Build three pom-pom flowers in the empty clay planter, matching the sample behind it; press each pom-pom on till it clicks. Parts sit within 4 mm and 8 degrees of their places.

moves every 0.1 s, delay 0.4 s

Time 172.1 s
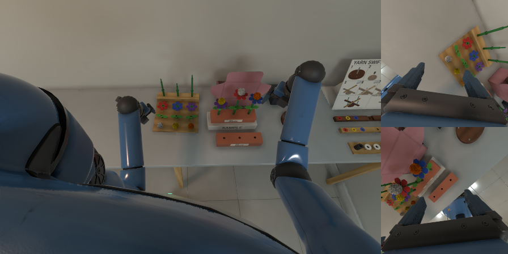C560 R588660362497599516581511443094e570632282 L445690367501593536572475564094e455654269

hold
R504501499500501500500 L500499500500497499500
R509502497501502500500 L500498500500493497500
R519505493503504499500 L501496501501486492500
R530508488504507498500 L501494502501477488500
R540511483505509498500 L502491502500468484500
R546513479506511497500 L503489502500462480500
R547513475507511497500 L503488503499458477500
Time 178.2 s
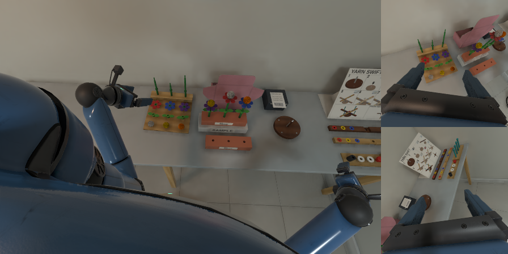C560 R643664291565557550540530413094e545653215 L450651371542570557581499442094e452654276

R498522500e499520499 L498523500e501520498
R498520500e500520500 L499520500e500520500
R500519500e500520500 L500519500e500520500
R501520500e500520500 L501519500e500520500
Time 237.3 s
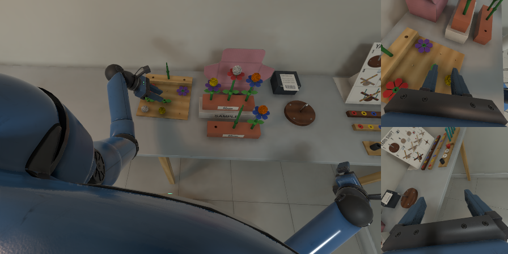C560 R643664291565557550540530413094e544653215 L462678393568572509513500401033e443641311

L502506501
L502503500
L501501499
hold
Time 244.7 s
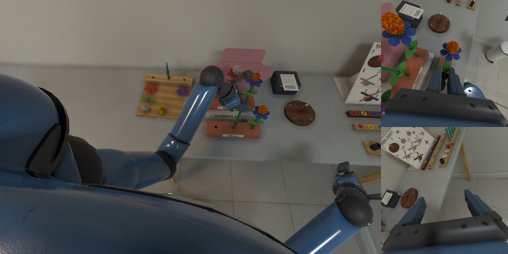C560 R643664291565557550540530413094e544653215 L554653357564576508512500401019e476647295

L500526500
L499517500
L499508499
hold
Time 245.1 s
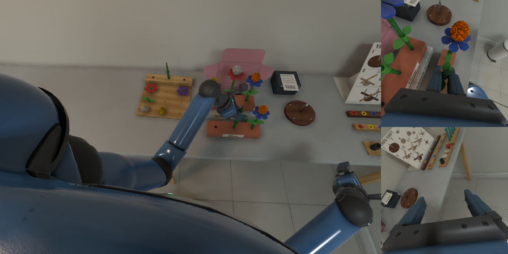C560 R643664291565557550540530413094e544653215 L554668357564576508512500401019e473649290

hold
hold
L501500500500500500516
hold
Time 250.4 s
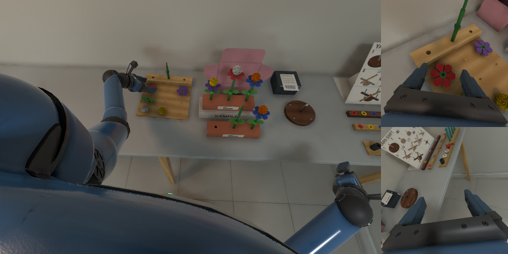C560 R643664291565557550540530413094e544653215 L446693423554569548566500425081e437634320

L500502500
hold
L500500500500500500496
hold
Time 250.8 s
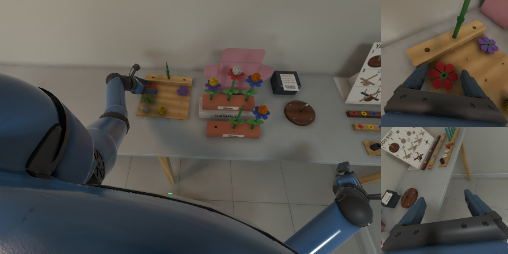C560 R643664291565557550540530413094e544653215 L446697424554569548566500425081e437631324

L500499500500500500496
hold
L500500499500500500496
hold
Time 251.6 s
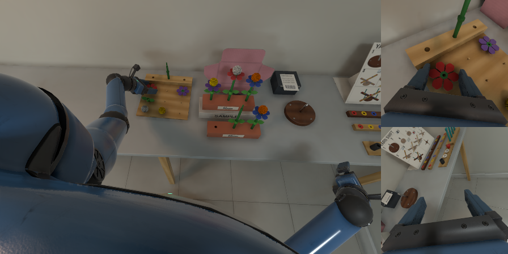C560 R643664291565557550540530413094e544653215 L446698424554569548566500425069e437631324

L501478499
L503470497
L508466493500501500500
L518468484500502500500
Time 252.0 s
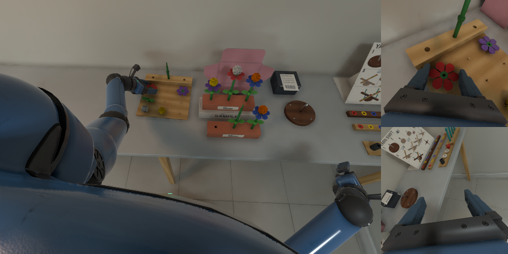C560 R643664291565557550540530413094e544653215 L446698424554569548566500425069e437631324

L528472476500503500500
L534477470500503500500
L537479468500503499500
L538481466500503499500
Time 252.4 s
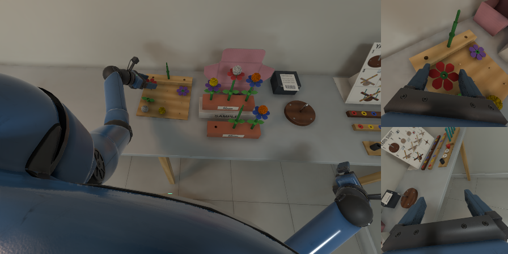C560 R643664291565557550539530413094e544653215 L449684422554570547566500425069e439636318

L539481466500504499500
L539481467500504499500
L539482467500504500500
L539482466500504500500
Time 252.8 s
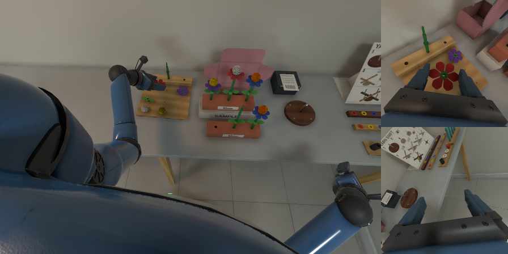C560 R643664291565557550539530413094e544653215 L462675410555570546563501423069e446644306

L538481467499503499500
L538481467499503499500
L538481467500504499500
L538481467500504500500
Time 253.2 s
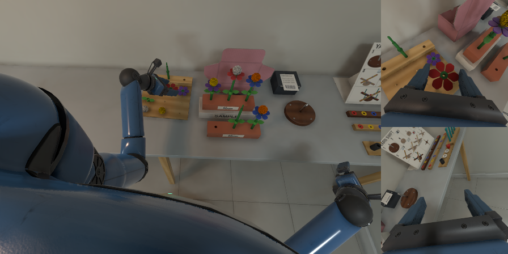C560 R643664291565557550539530413094e544653215 L481665393558570543559501419069e453650294

L538481466500503500500
L538481467500503499500
L538481467500504499500
L538481467500504500500
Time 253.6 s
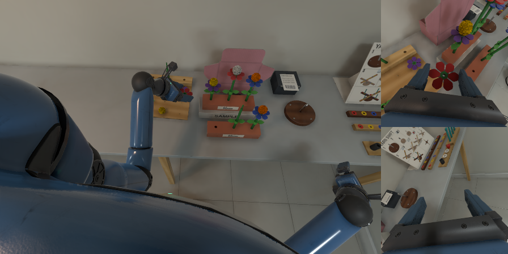C560 R643664291565557550539530413094e544653215 L498657379560570540555500417069e457652285

L538481467500503500500
L539482469500503500500
L539484472499503499500
L536488481499503499500
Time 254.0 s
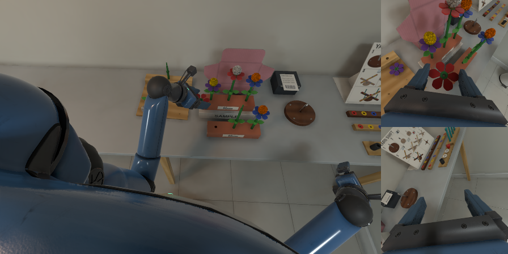C560 R643664291565557550539530413094e544653215 L515649364562570537551500414069e459653280

L530494491
L521498499500501500500
L512500502
L505500503
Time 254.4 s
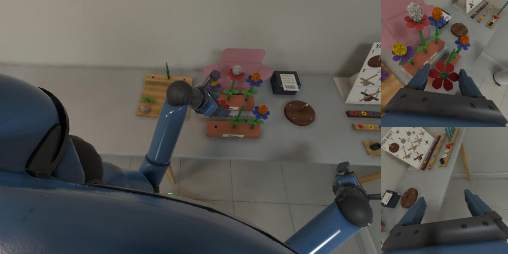C560 R643664291565557550539530413094e544653216 L532641351563570534548500412069e463653279

L502500502
hold
hold
L509501504
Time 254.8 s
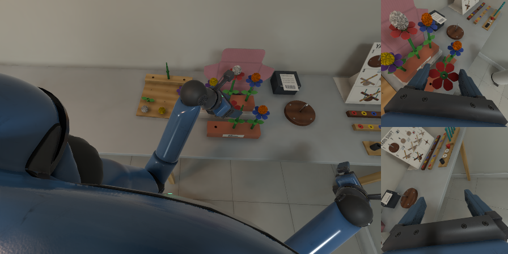C560 R643664291565558550539530413094e543653215 L540640350564570533546500411069e467652282

L519502510
L526501514
L527502514
L520505510
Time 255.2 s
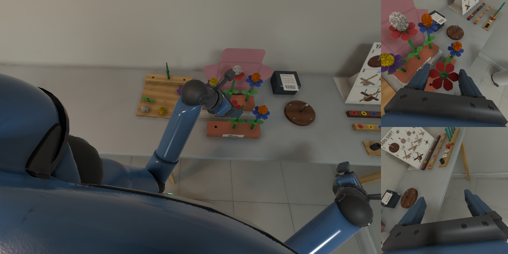C560 R643664291565557550540530413094e544653215 L540640351564570533546500411069e468652282

L511507506
L504508502
L500507500
hold
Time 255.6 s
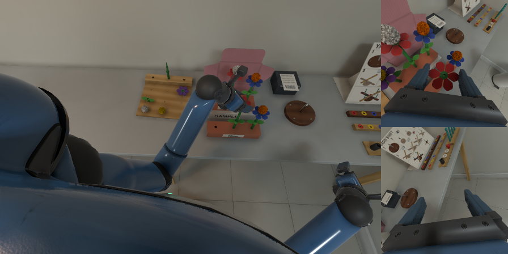C560 R643664291565558550539530413094e543653215 L552642357563570533546500411069e473650288

L500501500
hold
hold
L500504499
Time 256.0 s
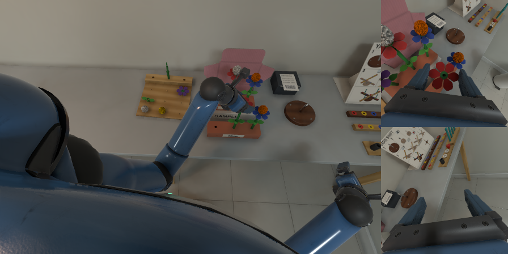C560 R643664291565557550540530413094e544653216 L554645358564570533546500411069e474650288

L499509499
L499511500
L500509500500500500514
L500506500
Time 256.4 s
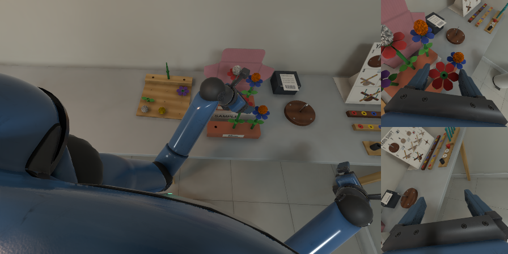C560 R643664291565557550539530413094e543653215 L554645358564570533546500411069e474650288

hold
L500500500
hold
hold
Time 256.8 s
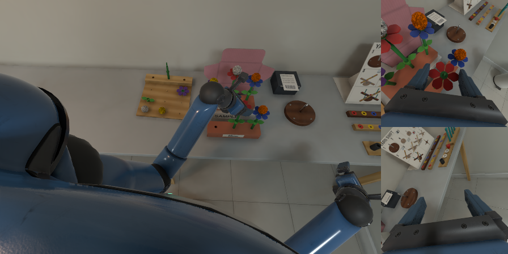C560 R643664291565557550540530413094e544653215 L553650358564570533546500411069e473650286

hold
hold
L491495495
L480490489
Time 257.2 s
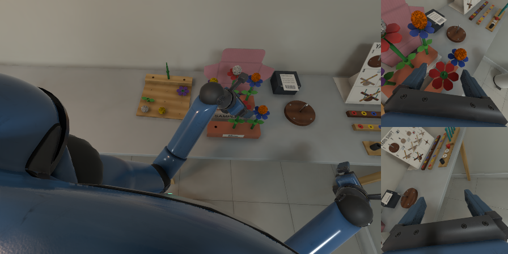C560 R643664291565557550540530413094e544653215 L553650358564570533546500411083e472650286

L467487485
L458486485500498500496
L452495492500495500500
L450505501500492500500
L450512508500489501500
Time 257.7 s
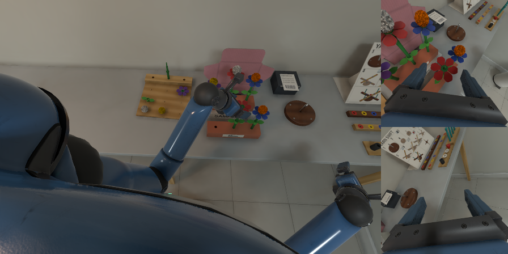C560 R643664291565558550540530413094e543653215 L547647354564570533546500411083e470651284

L451516511499488501500
L451517512499488501500
L451517512500488501500
L450517513500488501496
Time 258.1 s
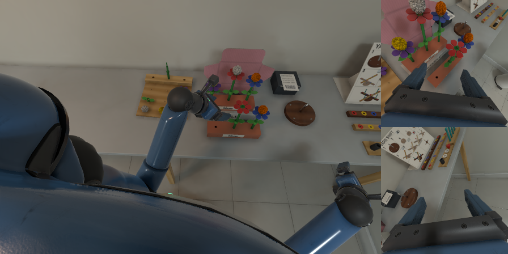C560 R643664291565557550540530413094e544653216 L526646352561569539554500416083e461654275

L450517513500488501496
L451517512499488501496
L451517512499488501496
L450517512500488501496
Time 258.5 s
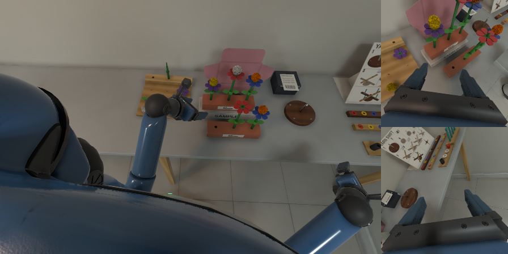C560 R643664291565557550540530413094e544653215 L505654357552570548568500427076e455654265

L450517512500488501496
L450518512499488501496
L450517512499488501496
L450517512499488501496
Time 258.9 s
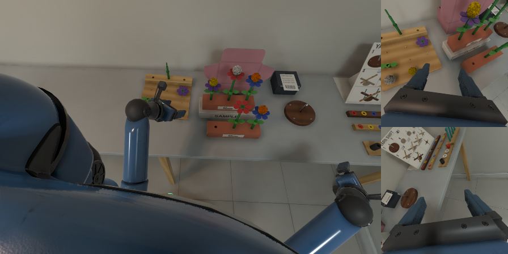C560 R643664291565557550540530413094e544653215 L486660362544571555579499438071e455654258

L450518513500488501496
L451520513500488501496
L455522513499489501496
L468522512499492501496
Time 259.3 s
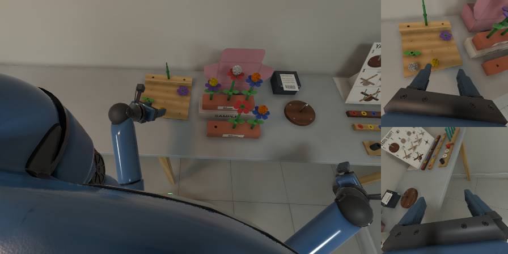C560 R643664291565557550540530413094e544653216 L461668367532572562589499455060e457654258

L481521510500495501500
L491516507
L497510504
L500505501
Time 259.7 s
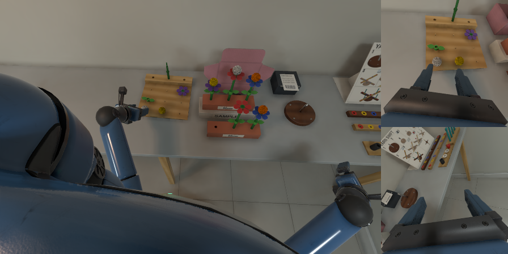C560 R643664291565557550540530413094e544653215 L443676372522573565595499468055e457654262

L501502501
hold
L500500500
hold
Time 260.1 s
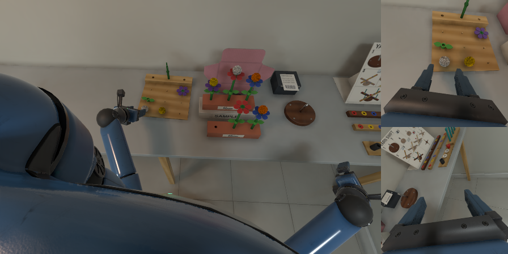C560 R643664291565557550540530413094e544653215 L438684375519573566596500473052e456654264

hold
L502502508
L505505517
L507508524
L507509527
L506513521
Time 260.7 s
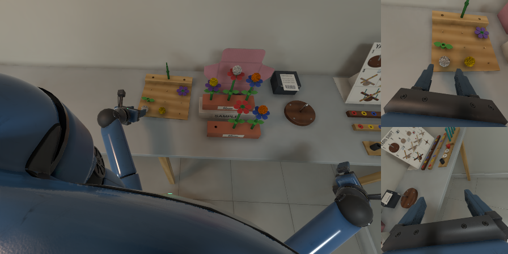C560 R643664291565557550540530413094e544653215 L438684375519573566596500473052e456654264

L503517513
L502517505
L500514501
L500511499
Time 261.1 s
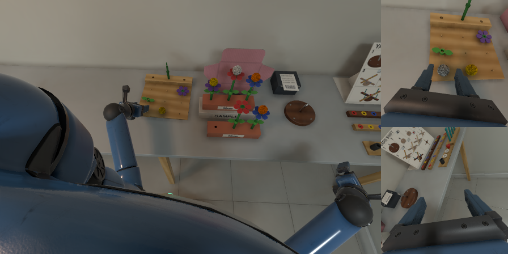C560 R643664291565557550540530413094e544653215 L440687385519573566596500473052e454654271

L500507500500500500460
L500504500500500500460
L500502500500500500460
L500501500500500500460
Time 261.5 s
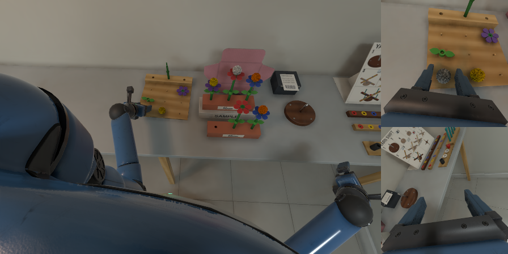C560 R643664291565557550540530413094e544653215 L441695389519573566596500473052e453654273

L500500500500500500465
hold
hold
hold
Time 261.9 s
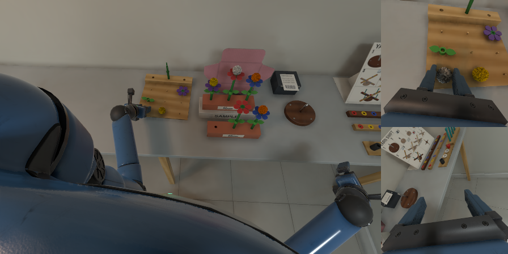C560 R643664291565557550540530413094e544653215 L441697389519573566596500473035e453654273

hold
hold
hold
hold
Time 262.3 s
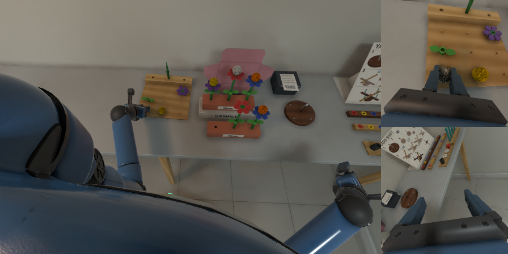C560 R643664291565557550540530413094e544653215 L441697389519573566596500473028e453654273

L500490500
L500479499
L503471498
L509467496500502500500
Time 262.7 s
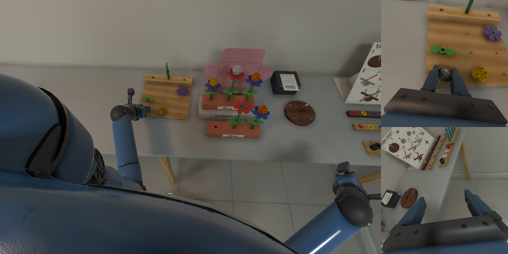C560 R643664291565557550540530413094e544653215 L441697389519573566596500473032e453654273

L520467492500506500500
L532470488500509500500
L540474484500511500500
L545477481500513499500
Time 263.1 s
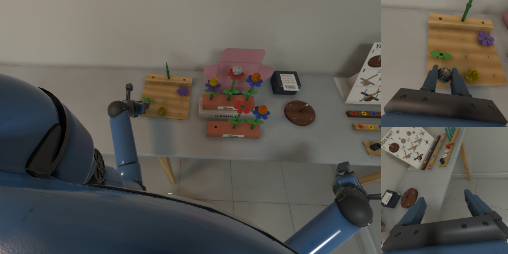C560 R643664291565557550540530413094e544653215 L443687388519573566596500472033e453654273

L546478481500513499500
L547479481499513500500
L547479481499514500500
L547479481500514499500
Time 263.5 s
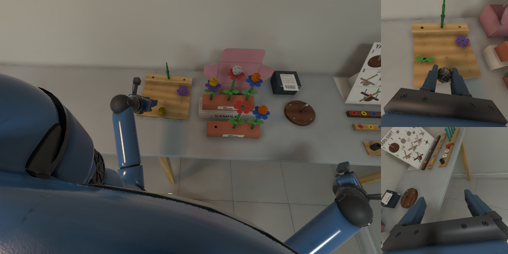C560 R643664291565557550539530413094e544653215 L455676383526573563592501461033e455654270

L546478481500513499500
L546478481500513499500
L547478481500513499500
L547478481500513499500
